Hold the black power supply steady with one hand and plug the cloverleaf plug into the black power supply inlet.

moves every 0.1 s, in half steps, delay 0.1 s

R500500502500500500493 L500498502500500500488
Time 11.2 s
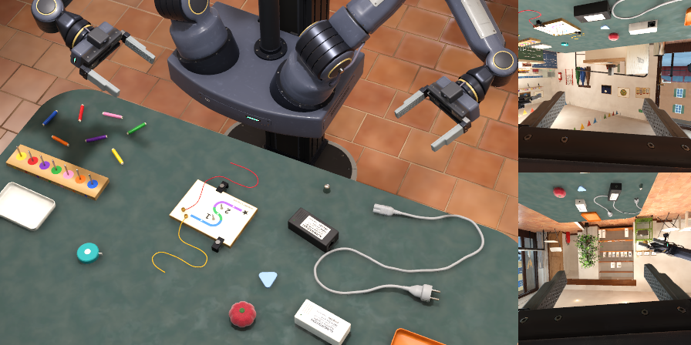C552 R423802553579531447554506584110e404758653 L569825530419524447553492416110e589787630

R509504497495498505500 L498502500501500496500
R522512491487494516486 L496510497501502492475
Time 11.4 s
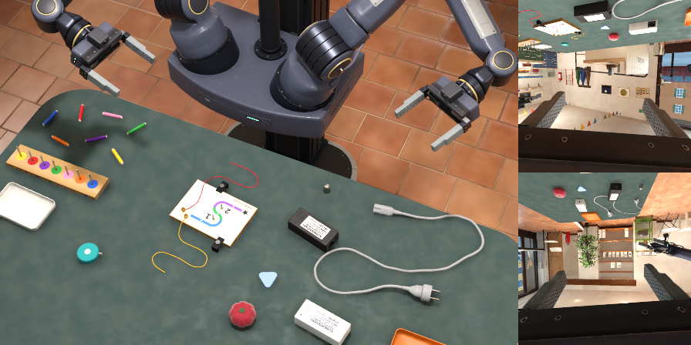C552 R423802553579531447554507584110e404758653 L569825530419524447553492416110e589787630

R539522482477486531500 L493520493502506484500
R555530474469480542484 L491528491501508478480
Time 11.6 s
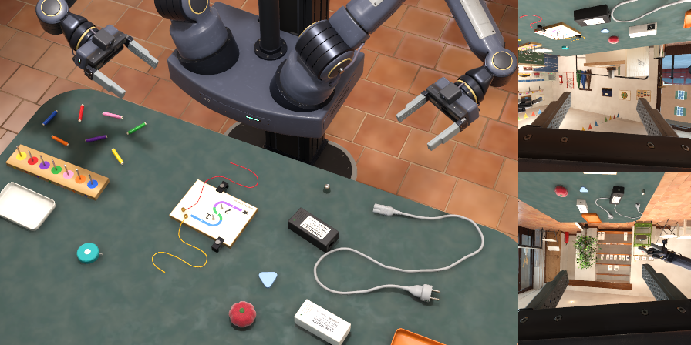C552 R426803551578534447551516585098e404758652 L568827529419527448552490415086e589786629

R563536469465476547500 L490532488502510474500
R567538470464474551493 L489534490504510472488
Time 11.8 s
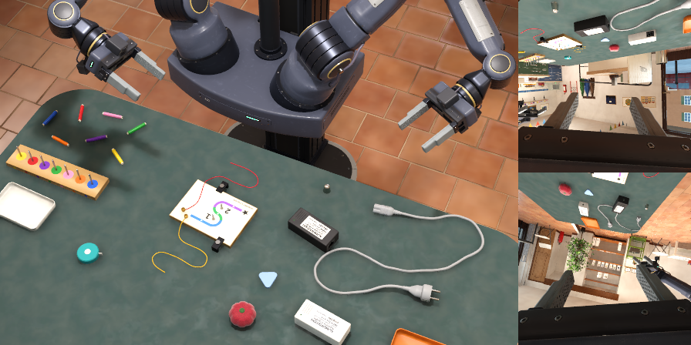C552 R432807548576540449540533586089e404758651 L567830528420534450548487413073e589785627

R567538470464472549500 L489532490504512472500
R565538471466470548493 L489532492504512474487
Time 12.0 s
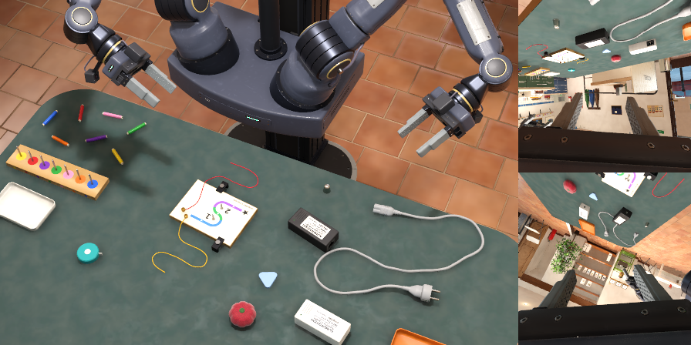C552 R439811545573548451524550583082e404758648 L566833527422543454543483411061e588782624

R565540471466466549500 L489534490504512474500
R565540471466466549500 L491534491504512474500
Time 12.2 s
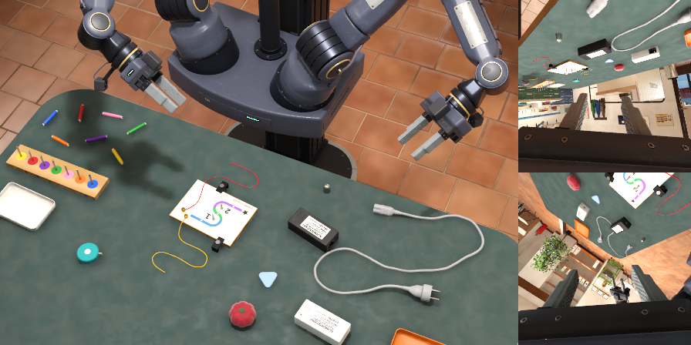C552 R447815541570554453504563578075e404758644 L565837526425551458537481409048e587780621

R563540471469464546500 L491532491504514474500
R563540471471460546500 L491532493504514474500
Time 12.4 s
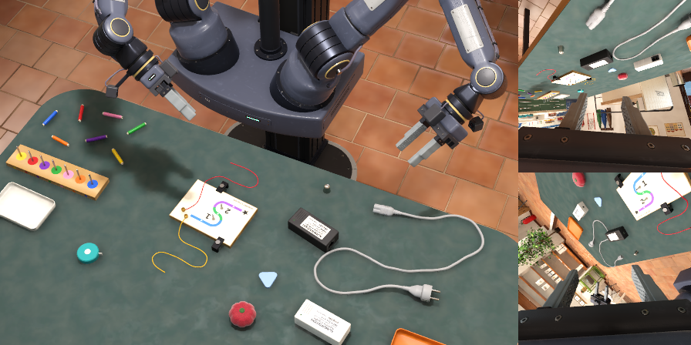C552 R453820538565560455483570569075e405758640 L564841524428558463531479407048e586779617

R563540471473460544500 L491532493506514477500
R561540473473458542500 L493530493506514477500
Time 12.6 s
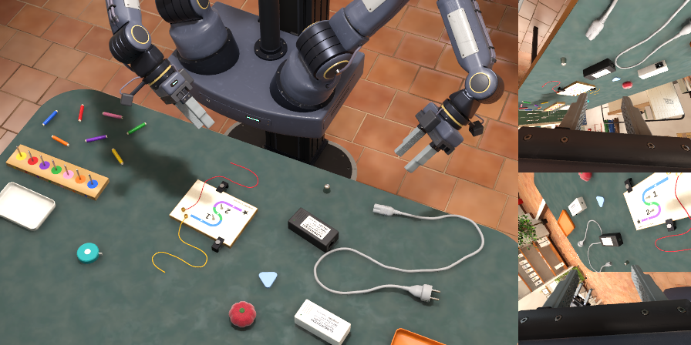C552 R460824535561567458461572557075e406759633 L563844523432565467524478406048e585777614

R561542473475456543500 L493532493506514477500
R561544473477454543500 L493532495506514475500
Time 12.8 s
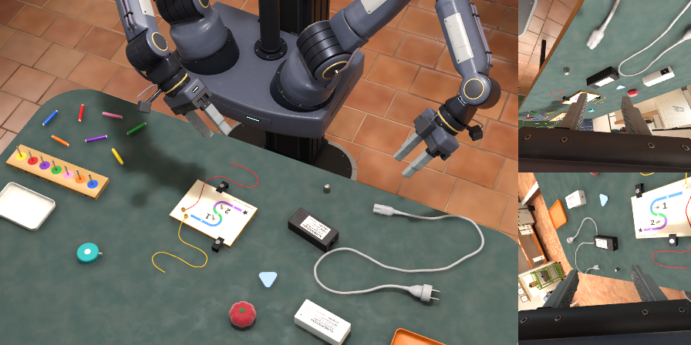C552 R467829532557572461442569543075e409760627 L563848522436571472518478404048e584775610

R561542473478454541500 L493532495506516477500
R561544473478452539500 L493530495506516477500
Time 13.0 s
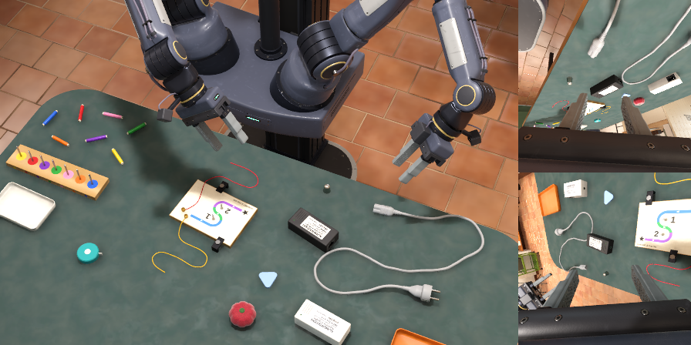C552 R473833528552577464426562526075e413761620 L562851521441577477511480403048e583774606

R558546474480450537500 L493530495505516479500
R557548474484448538500 L494530497507516479500
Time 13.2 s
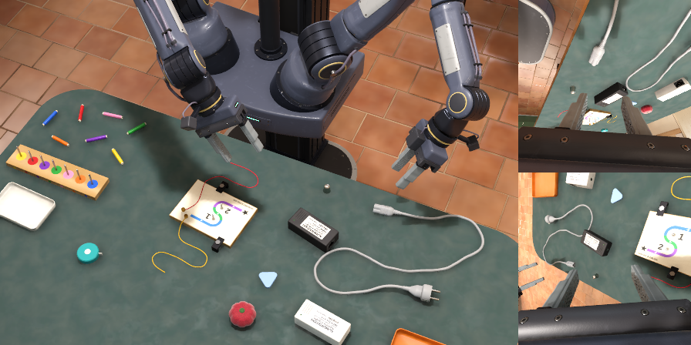C552 R480838525547582467415552507075e418763613 L561855521446582482503481402048e582773602

R556548476484446538500 L494532497507518479500
R556548476486446536500 L496532497508518477500
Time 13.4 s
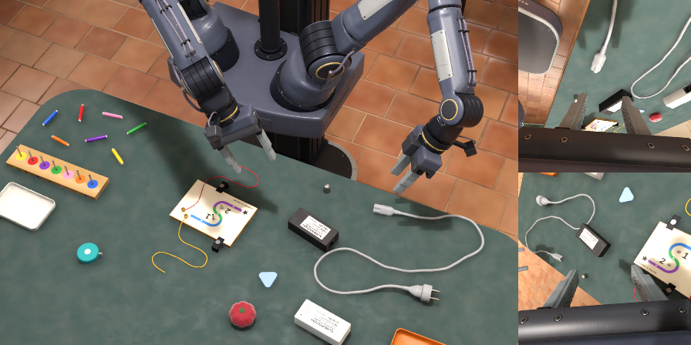C552 R486844522541586471409539487075e424766606 L561859520451587488495484401048e581772598

R554550478489446533500 L496530497507518479500
R552554478489444531500 L496530499509516479500
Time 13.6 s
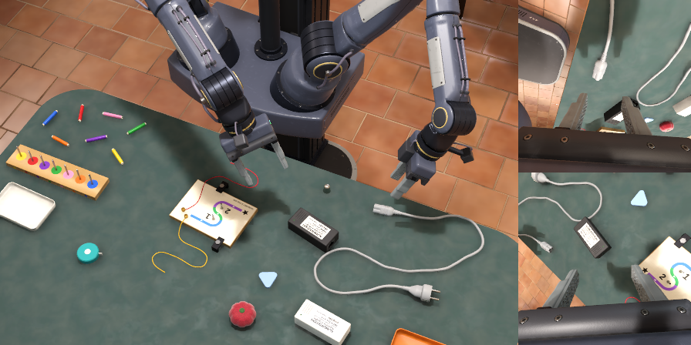C552 R492849520535590474409526467075e430770599 L560862519458591494488487402048e581772594

R548556479491444531500 L496532499509516481500
R548560479493442531500 L496532501509518479500
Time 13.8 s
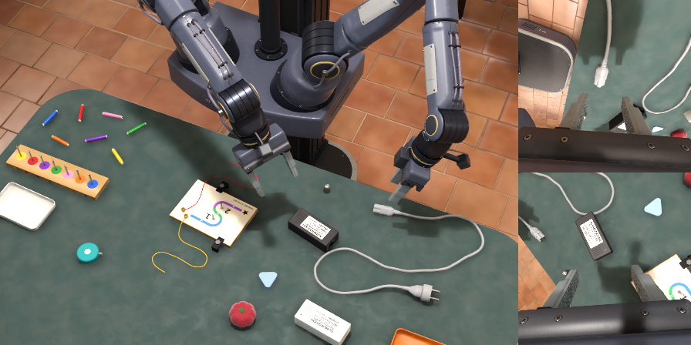C552 R498855517530593478416515448075e436775593 L560866519465593499481492402048e581773590

R541564480496450526500 L496530501509516483500
R535566483498466516500 L496530501506512489500
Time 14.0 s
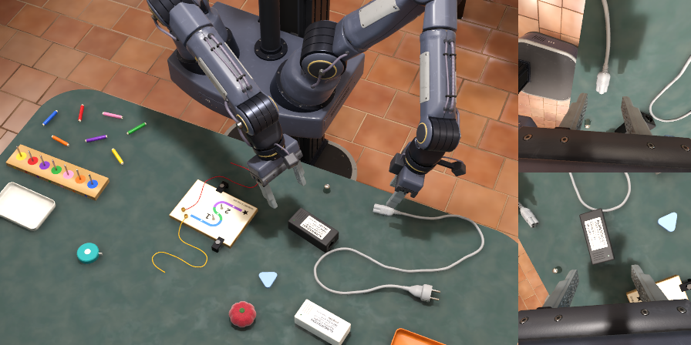C552 R503861514523596482427505431075e443781588 L560869519471596504474497403048e581774586

R526558488499482508500 L496526501503506494500
R517548493 L495520503
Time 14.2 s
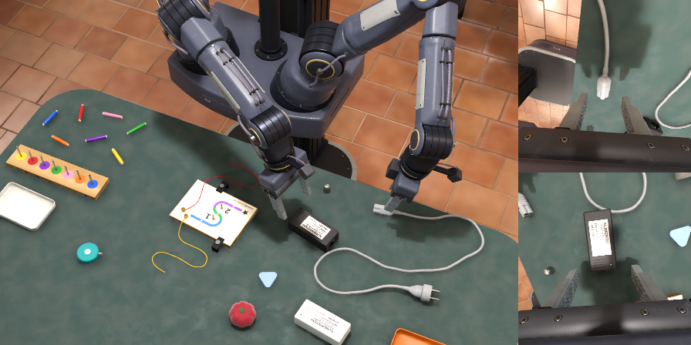C552 R506869513520597484435501424075e448787583 L559873519474596507471499404048e582776582

R509530497 L495512503
R502514500498500500500
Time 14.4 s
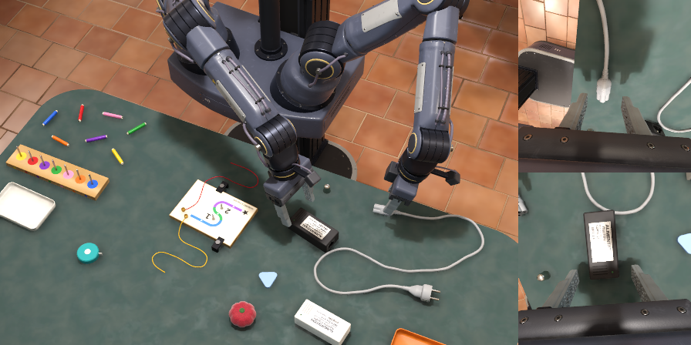C552 R508873512520597484436501423075e451791581 L559875519475597508470500404048e583777581

hold
R499498504
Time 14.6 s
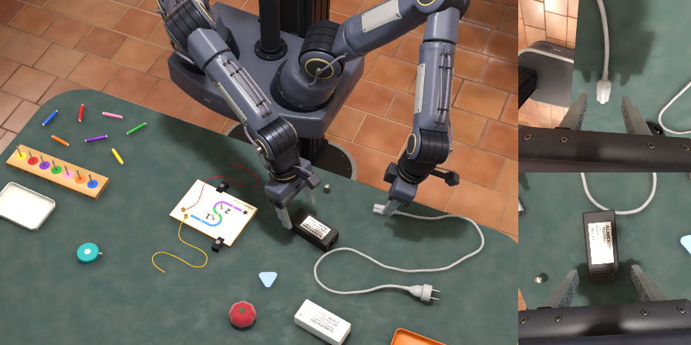C552 R508874512520597484436500423075e451792581 L559875519475597508470500404048e583778581

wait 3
R499496504 L499496504
hold
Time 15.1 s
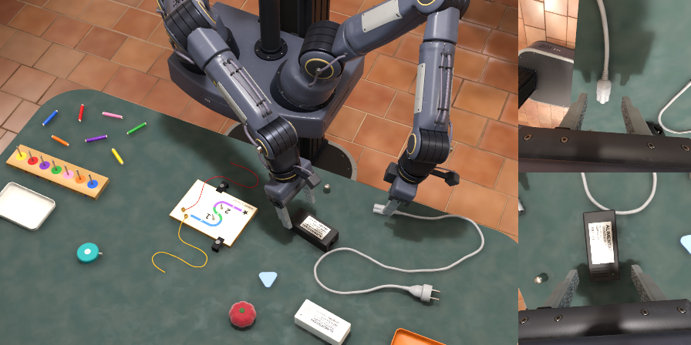C552 R508874512520597483436500423075e451792581 L559875519475597508470500404048e583777581

L499496504
R499498504
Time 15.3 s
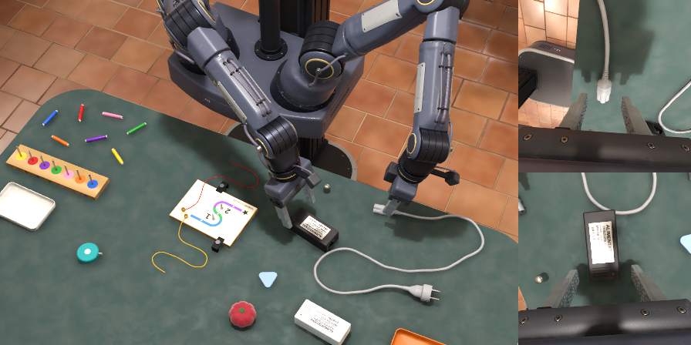C552 R508874512520597483436500423075e451792581 L559875519475597508470500404048e583777581

hold
R500502502 L500502502
R502514500 L499514504
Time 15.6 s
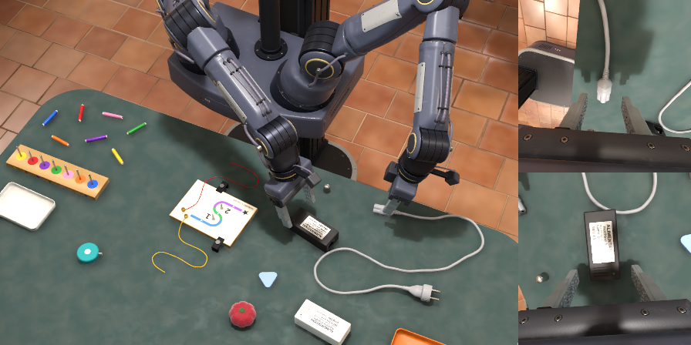C552 R508874512520597484436500423075e451792581 L559875519475597508470500404048e583777581

R502526498 L497526504
R504532499 L497532504
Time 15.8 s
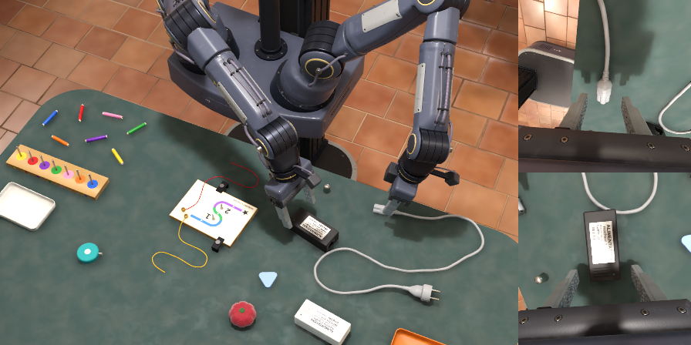C552 R508875512520597483436500423075e451792581 L559876519475597508470500404048e583778581

R502532498 L497532504
R502528500 L497528504
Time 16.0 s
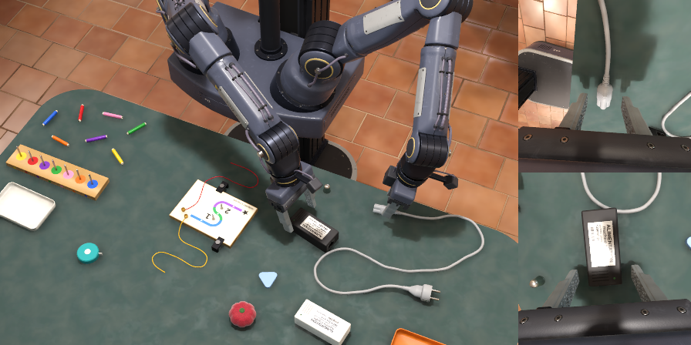C552 R508879511520597484436500423075e452794580 L559880519475596508470500405048e585780580

R502522500 L497522504
R502516502 L495516503
